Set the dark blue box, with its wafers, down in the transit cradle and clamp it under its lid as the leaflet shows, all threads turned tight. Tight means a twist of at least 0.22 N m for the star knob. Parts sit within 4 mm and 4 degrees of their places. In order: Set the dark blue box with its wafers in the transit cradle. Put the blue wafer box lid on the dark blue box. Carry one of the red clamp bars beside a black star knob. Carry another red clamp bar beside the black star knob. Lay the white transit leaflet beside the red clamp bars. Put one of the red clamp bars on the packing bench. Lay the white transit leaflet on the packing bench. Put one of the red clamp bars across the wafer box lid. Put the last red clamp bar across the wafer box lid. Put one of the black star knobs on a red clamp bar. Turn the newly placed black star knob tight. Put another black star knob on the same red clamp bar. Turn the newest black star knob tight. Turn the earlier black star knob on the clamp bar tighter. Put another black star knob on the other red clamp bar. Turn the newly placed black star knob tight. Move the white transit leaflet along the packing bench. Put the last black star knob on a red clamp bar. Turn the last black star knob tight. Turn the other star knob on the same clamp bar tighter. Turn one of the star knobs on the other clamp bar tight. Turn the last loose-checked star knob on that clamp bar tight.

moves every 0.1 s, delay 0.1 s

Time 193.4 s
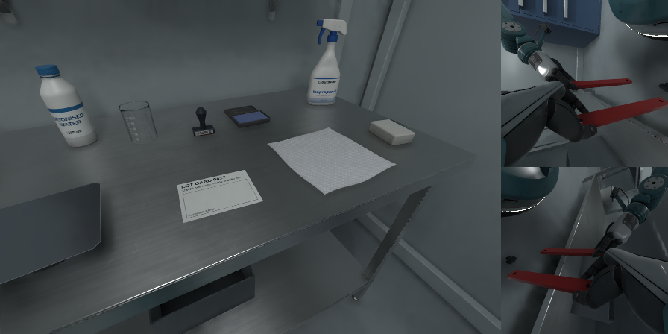C536 R516698282499583556400500499011t515529624i515566625m506545562e587611226 L483697281500577563400503497012t515473624i515436625m506455562e417612216 E500536

R500520500e502522500 L499520500e498521500
R500520501e501522500 L500520500e499521500
R500520501e501521500 L500519501e499521500
R500517501e503520500 L500516501e498520499
R500512501501500500500e505518500 L500512501501500500500e496518499
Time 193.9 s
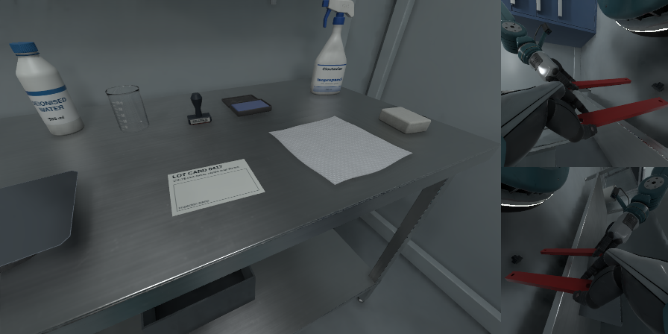C536 R516696275499583556400500499011t514530624i515567625m506545562e588610219 L483696275500578563400503497012t514473624i515436625m506455562e416611210 E500536

R500505501e504511500 L500506501e497511499
L500501501e499504500
hold
R500501500
hold
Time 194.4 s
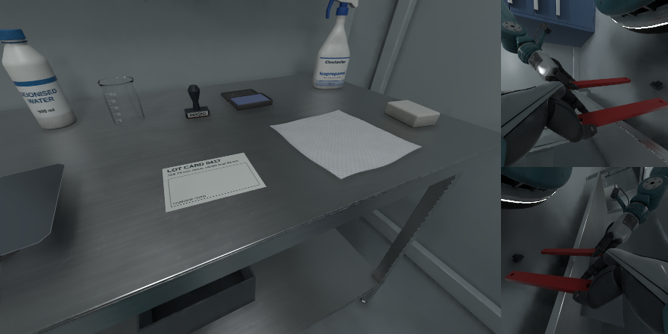C536 R516694273499583556400500499011t514530624i515567625m506545562e590610217 L483693272500577564400503497012t514473624i515436625m506455562e415611207 E500536

hold
Rt503520493 E500508
R500499500 E500530
E500557
E500572
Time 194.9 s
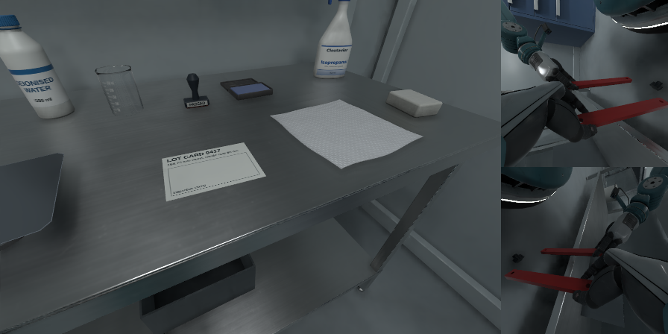C540 R516692274499583556400500499011t515530624i515567625m506545562e590609218 L483692273500577564400503497012t514473624i515436625m506455562e415610207 E500540

E500564
E500540
hold
hold
hold
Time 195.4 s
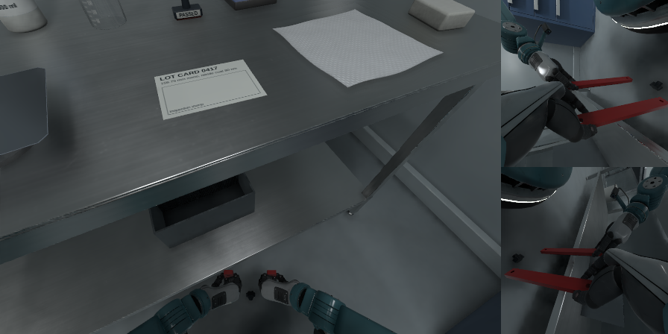C554 R516686277499583556400500499011t515530624i515567625m506545562e590603221 L483686277500577564400503497012t514473624i515436625m506455562e415604211 E500555

hold
hold
hold
R499503498t502522492i504478493 L501503498t502477493i504523491
R499507497501499500500t502524491i504476492 L502507497501499500500t503475492i505525490
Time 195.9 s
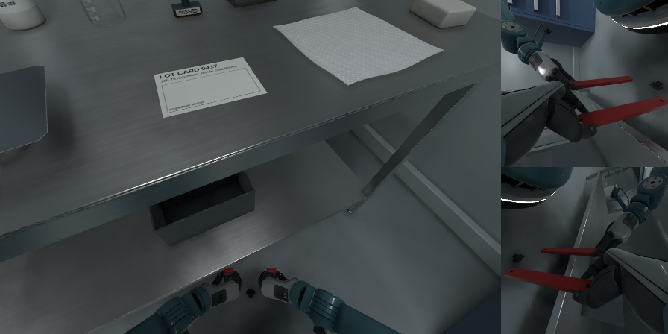C555 R516686277499583556400500499011t515530624i515567625m506545562e590603221 L483686277500577564400503497012t514473624i515436625m506455562e415604211 E500555

R498510496 L503510495
R498512496501498500500i504475491 L504512494501498501500
R498515495 L504516493501498501500
R498518494501498501500 L505518492501498501500t506475492
R498519495 L504519494501498500500
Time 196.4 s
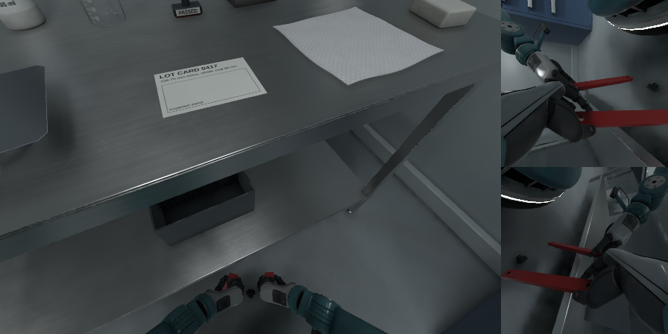C555 R515693275497582558400499496011t515530624i516567625m506545562e586605221 L485693274498576565400502495011t513472624i525437625m506455562e422606209 E500555

R498518497500499500500 L503519496t508475492i495525489
R499516498 L501517498
R499514498 L501514499
R499510499 L501510499t508474491i493525488
R499507499 L500507499
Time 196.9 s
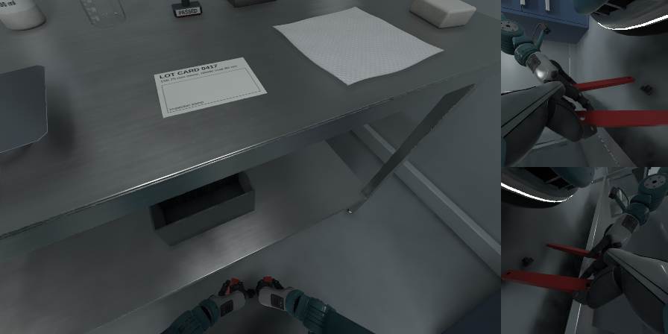C555 R514703274496581558400499495011t515530624i516567625m506545562e578607223 L486703272497575566400502493011t515472625i526437625m506455562e431608212 E500555

hold
R500501500 Lt507474491i500524490
L500500500
Lt500473490i504522491
Lt498473490
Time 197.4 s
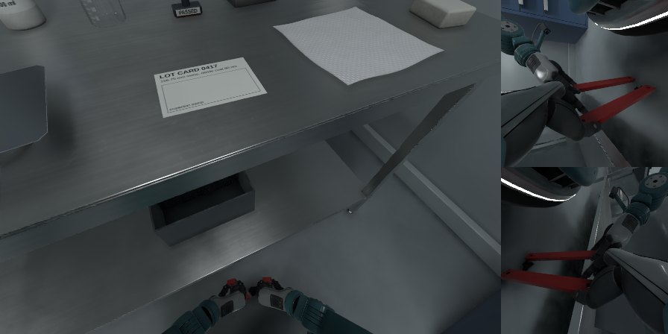C555 R514704274496582558400499495011t515530624i516567625m506545562e576607223 L486704272497575566400502493012t523473625i515437625m506455562e432608212 E500555

hold
Rt503523492i502477492 Lt497476492i503522491
Rt503521493i502479493 Lt497479493i502521492
Rt503519494i502480494 Lt498480494i502520493
Rt502518494i503481494 Lt498481494i502519493
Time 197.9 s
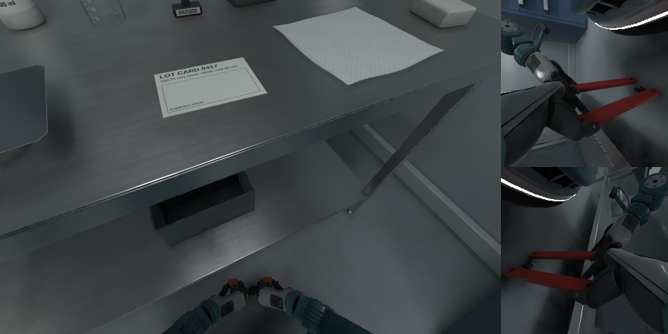C555 R514704274496582558400499495011t516530624i515567625m506545562e576607223 L486704272497575566400502493012t520472625i516436625m506455562e432608212 E500555

Ri503482495 Lt498482495i502518494
Rt501517495i503483495
Li503517494
Rt501516495 Lt498483495
hold
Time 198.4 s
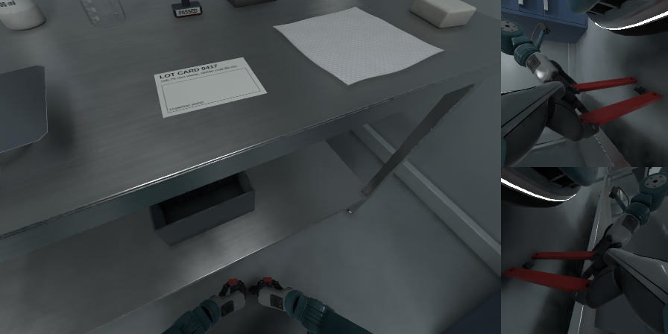C555 R514704274496582558400499495011t516530624i516567625m506545562e576607223 L486704272497575566400502493012t519473625i515436625m506455562e432608212 E500555

Ri502483495
R501499502500499501500 L501499501500501501500
R503499503501498501500 L503499502500501502500
R504499504501497502500 L505498504501501502500
R503499504501496502500 L505498504501501502500
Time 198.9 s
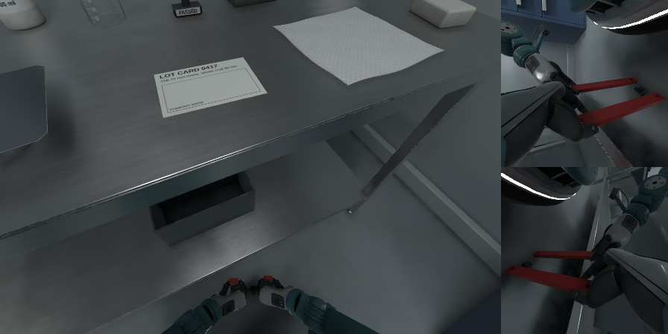C555 R515703274494581558400498493011t516530624i515567625m506545562e577607224 L487704273496575566400500494012t517473625i516436625m506455562e432608213 E500555

R503499506501496502500 L505498504500502502500
R503499505501497502500 L505498503500502502500
R503499504501497502500 L505498503501501502500
R503499503500497501500t500515495 L504499502501501502500
Lt498483495
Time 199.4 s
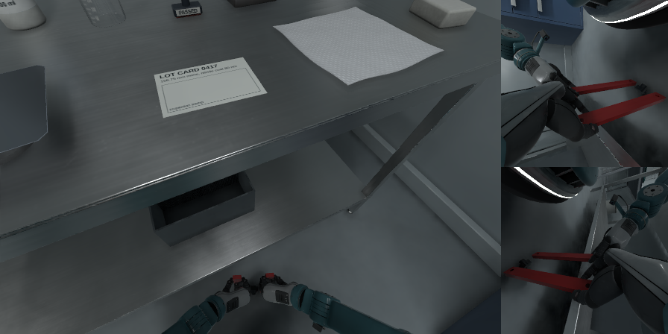C555 R516703277488580559401495487011t516530624i515567625m506545562e579606229 L489703275495574567400496497012t517473625i516436625m506455562e434608213 E500555

hold
L500499500
hold
hold
R499499501 L501499500500499499500
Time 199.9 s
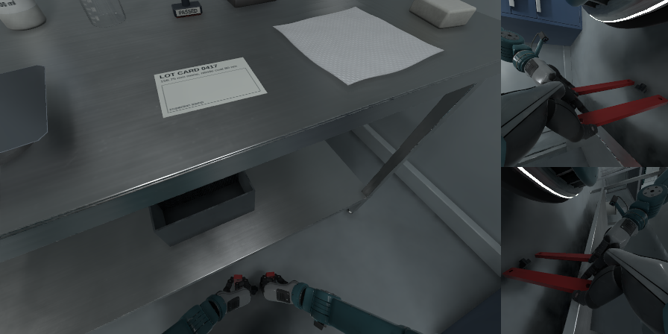C555 R516703277487580559401495486011t516529624i515567625m506545562e580606231 L489703275495574567400496497013t515473625i516436625m506455562e435608214 E500555

L501500501500498498500
R499500502 L501500502500497498500
R499500502 L500500503500497498500
R499500502500500501500 L501500501500497497500
R499500501500501502500 L501500501500498497500
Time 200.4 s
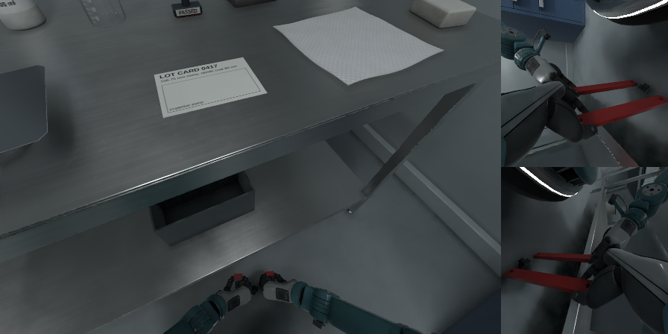C555 R516703278487580559401494486011t516529624i515567625m506545562e579606231 L490703276495574567400499493013t515473625i516436625m506455562e436609214 E500555

R499500500500501503500 L502499501500498497500
R499499499500502503500 L501499500500498497500
R500500500500502502500 L501500499500498497500
R499500500500502502500 L501500500500498497500
R499499500500502502500 L501500500500497497500
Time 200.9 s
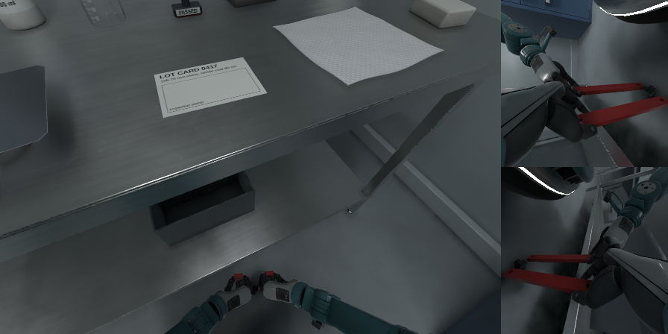C555 R515703278485579559401490489011t515529624i515567625m506545562e578606231 L490703276497574567401505490013t515473624i516436625m506455562e437609214 E500555

R499499499499502503500 L500499500500497497500
R499499499499502503500 L500499499500497497500
R500500500500502502500 L500499500501497497500
R500500500500502502500 L501500500500497497500
R499500500500502503500 L501500500500498497500
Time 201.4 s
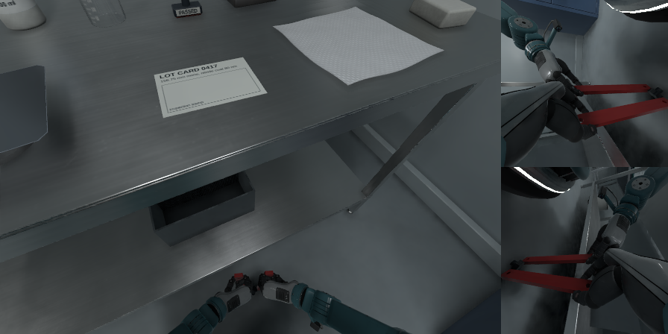C555 R515703278484579559401486492011t515529624i515567625m506545562e576607230 L491703276497574567402510484013t514473624i516436625m506455562e439609214 E500555

R499500500500503503500 L501499500500498497500t503483496i502516495
L501499500500497497500
R500499499499502502500 L501499500500497497500
R500499500499502503500 L501500500501498497500
R500499500500502503500 L501500500501498497500
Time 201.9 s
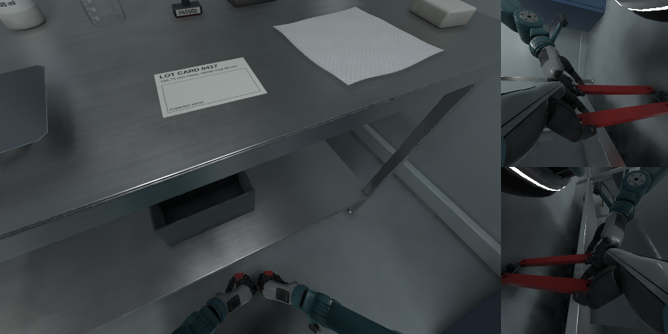C555 R515703278483579559402481497011t513529624i515567625m506545562e575607229 L491703276498574567403516480013t513473625i516436625m506455562e441609215 E500555

R499499500500502502500 L500499500500498497500t504482495
hold
hold
hold
hold
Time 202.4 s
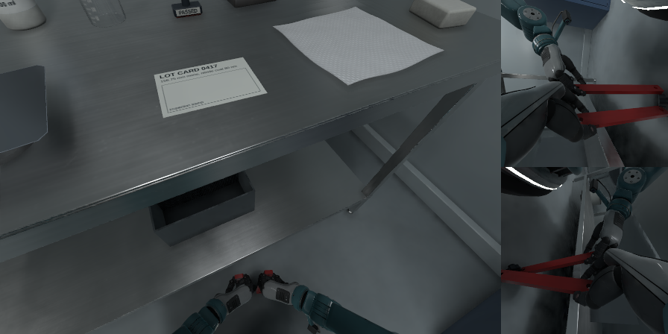C555 R515703278483579559402480499011t514529624i515567625m506545562e574607229 L491703276499574567404518478013t514473625i515436625m506455562e441609215 E500555

hold
hold
R500498500t503516495i502484495 L500498500
R500497500 L500497500
R500495500 L500496499
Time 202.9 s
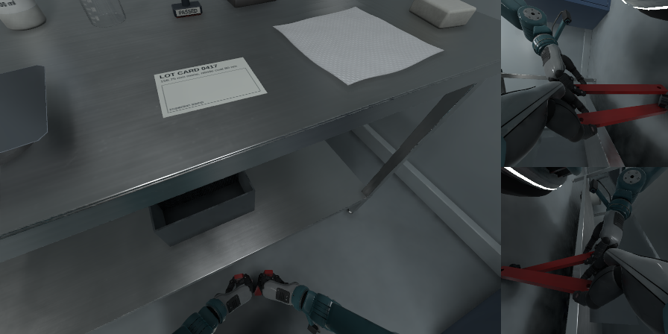C555 R515703278483579559402480499011t514529624i515567625m506545562e574607229 L491702276499574567404518478013t515473625i515436625m506455562e441609215 E500555

R500494500 L500494499
R500494500 L500493500
R500494500 L500493500
R500494500 L500494500
R500493500 L500494500
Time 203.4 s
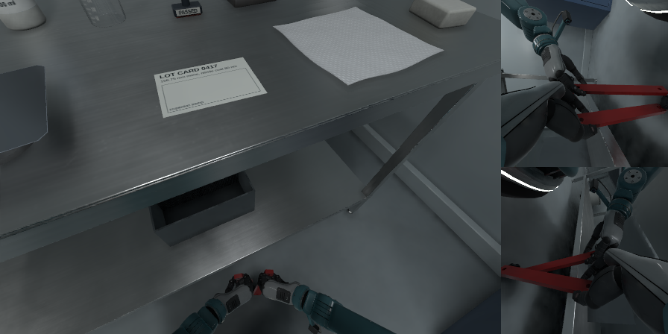C555 R515700278483579559402480499011t515529624i515567625m506545562e578607227 L491699276498574567404518478013t515473625i515436625m506455562e438608211 E500555

R500494500 L501495500
R500496500 L501496499
hold
R500499499
hold
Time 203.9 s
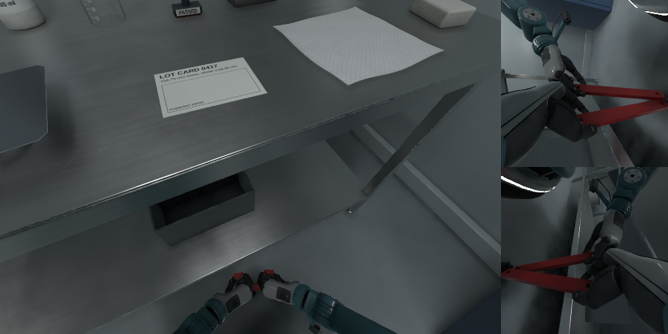C555 R515698278483579559402480499011t515529624i515567625m506545562e580606226 L491698276499574567404518478013t515473625i515436625m506455562e437608210 E500555

L500499500
R500499500
R500496500 L500496500
R500493500 L500492500
R499490500 L498490500
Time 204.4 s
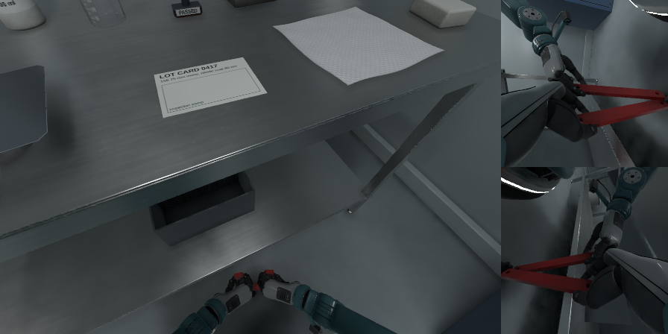C555 R515697278483579559402480499011t515529624i515567625m506545562e581606226 L491696276499574567404518478013t515473625i515436625m506455562e436608208 E500555

R499490500 L497490499500500501500
R498493500500498498500 L494493499499501503500
R498496500500497496500 L491496499499502505500
R497498501500496495500 L488498499499503505500
R496498501500496495500 L488498499499504505500
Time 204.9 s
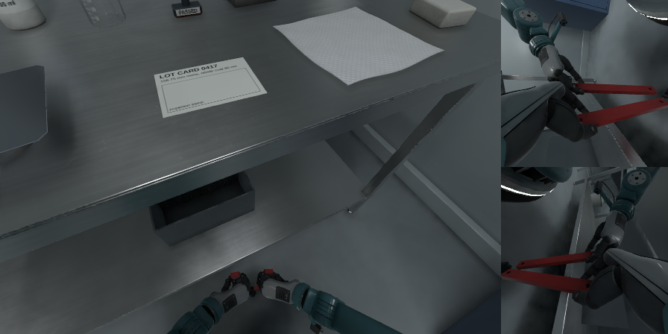C555 R514694278485580558401485495011t515529624i515567625m506545562e584605226 L487694275496575566403512480013t515473625i515436625m506455562e431607205 E500555

R495498500500496495500 L487499499499504506500
R495498500500496495500 L488499499499504506500
R495498500499496495500 L488499498499503506500
R496499500499496495500 L487499499499503506500
R496499500500495495500 L488499498498503506500
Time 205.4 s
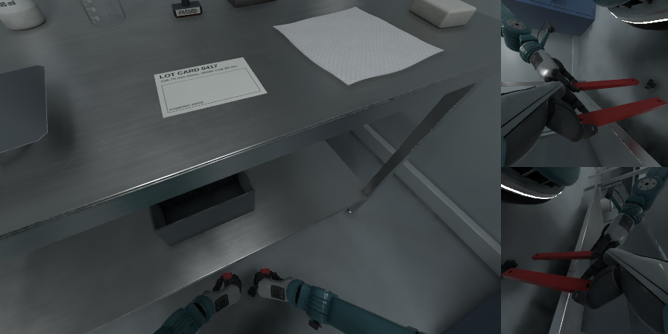C555 R511694278488581557401493489011t516529624i515567625m506545562e585605229 L481693275492576565401502486013t516473625i515436625m506455562e426606205 E500555

R496499500500496495500 L489499499498503506500
R496502500500497496500 L490500499499503504500
R496506499 L491501499500502502500
R496508500 L493502499
R496508500 L495502499
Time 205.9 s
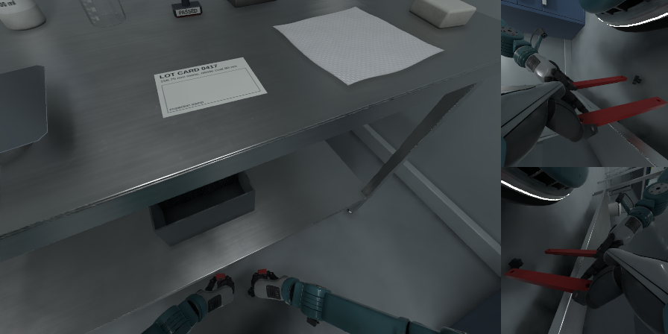C555 R509696278490582557401499483011t516529624i515566625m506545562e582605233 L476694274490576564401494491013t516473625i515436625m506455562e420605206 E500555

R497506500 L496502499
R497504499 L497501500
R499502499499500499500
hold
R500499500500500500500
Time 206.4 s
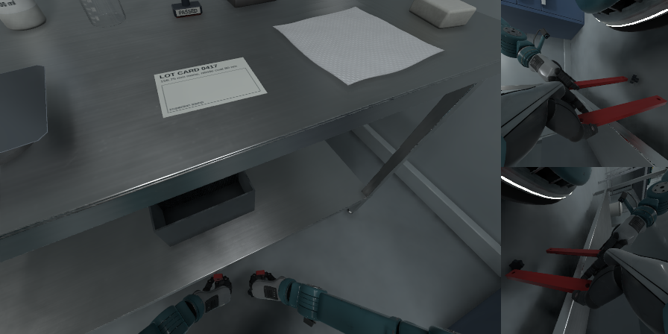C555 R508698278491582556401500483011t516529624i515566625m506545562e580605234 L474695274490576564401494491013t516473625i515436625m506455562e420605206 E500555

hold
hold
R499499498
R498499496
R498499495
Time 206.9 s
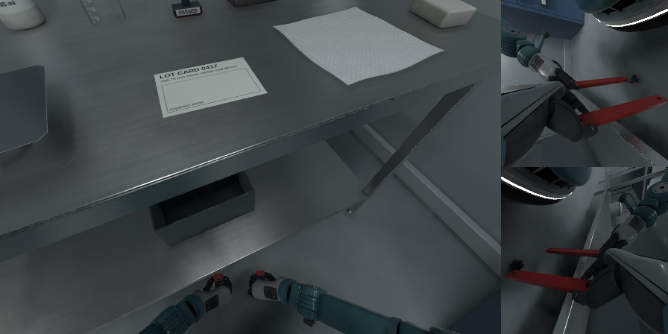C555 R508698277490582556401500483011t516529624i515566625m506545562e580605233 L474695274490576564401494491013t516473625i515436625m506455562e420605206 E500555

R498499495
R497499497
R496499499t500516496
R495499499
R495499499
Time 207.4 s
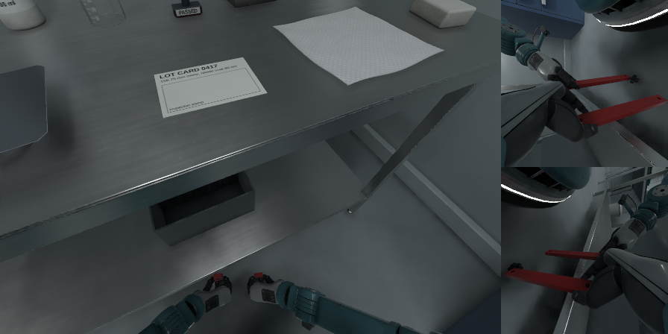C555 R506698276490582556401500483011t516529624i515566625m506545562e579606232 L474695274490576564401494491013t516473625i515436625m506455562e420605206 E500555

R496499499
R497499500
R496498499 Lt500482495
R496498499
R495498499
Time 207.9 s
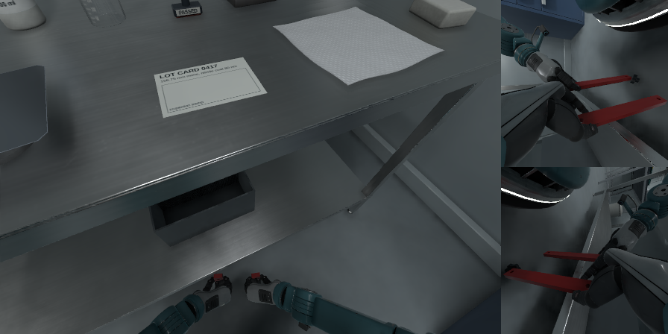C555 R504697275490582556401500483011t515529624i515566625m506545562e578606231 L474695274490576564401494491013t516473625i515435625m506455562e420605206 E500555

R496499500
R496499500
R496498500
R495498499
R496499499
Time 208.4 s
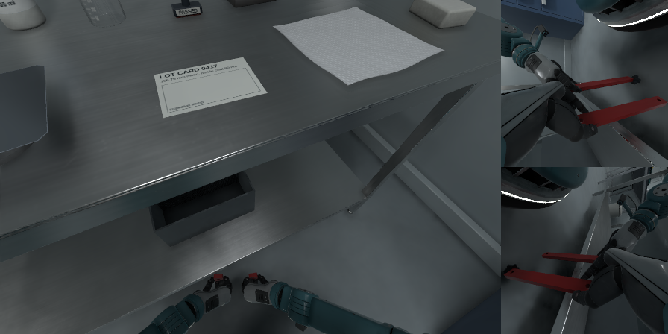C555 R502697275490582556401500483011t515529624i515566625m506545562e576607231 L474695274490576564401494491013t516473625i515435625m506455562e420605206 E500555

R496499499
R496499500
R496499499
R497499499
hold
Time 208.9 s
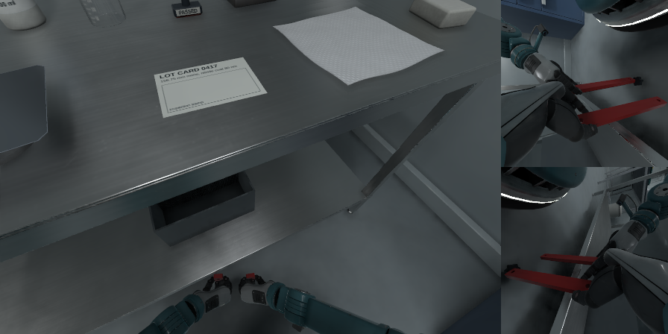C555 R500697275490582556401500483011t515529624i515566625m506545562e575607231 L474695274490576564401494491013t516473625i515435625m506455562e420605206 E500555

hold
R499499500
hold
hold
hold
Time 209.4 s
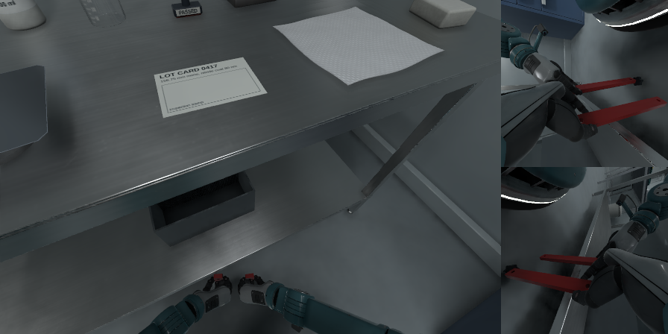C555 R499697275490582556401500483011t515529624i515566625m506545562e575607231 L474695274490576564401494491013t516473625i515435625m506455562e420605206 E500555

R503499501 L502500498500499500500
R506498501500499500500 L504500496500497499500
R508498501500498500500 L505500495500496499500
R509498501500498500500 L506500495501495498500
R509497502500498500500 L507500494501494498500
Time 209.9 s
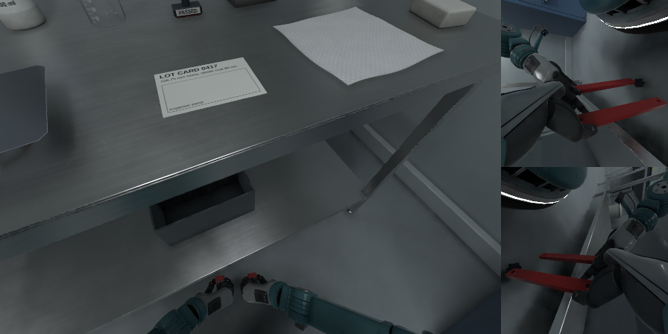C555 R502696275489582556402500482011t515529624i515566625m506545562e577606232 L476695273488576563401496486013t515473625i515435625m506455562e423605204 E500555

R510497502500498501500 L508500494500494498500
R512498503 L509500496500496498500t500482495
R512500502499499502500 L511501499501498498500
R511501502 L512502501501499498500
R510503502500500502500 L511504502501500497500
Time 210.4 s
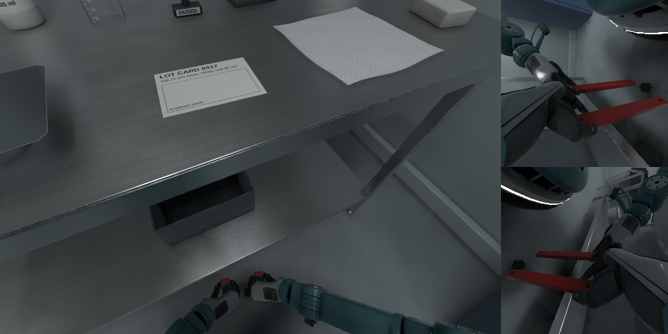C555 R507696277486582555402498479011t515529624i515566625m506545562e582604235 L481695271487576563402500479012t515473625i515435625m506455562e431605199 E500555

R507507501500500502500 L507507501500500498500
R503510500 L503510500
R500511500 L501511500
R500510500 L500510500
R501508500 L501508500
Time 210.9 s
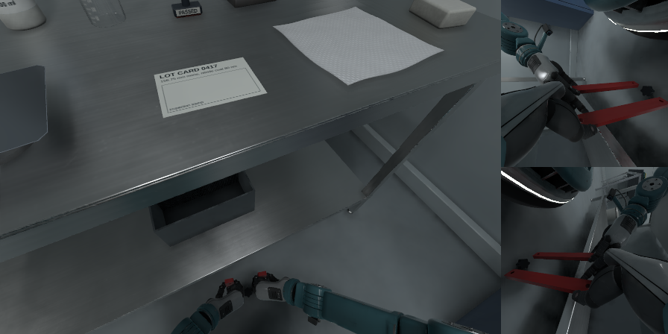C555 R510700277484582555402496479011t515529624i515566625m506545562e581605236 L483700271488576563402502479012t514473625i515435625m506455562e435607203 E500555

R501507500 L500507500500500499500
R500505500 L500506500
R500504500 L500504500
hold
R500500500500500501500 L500500500
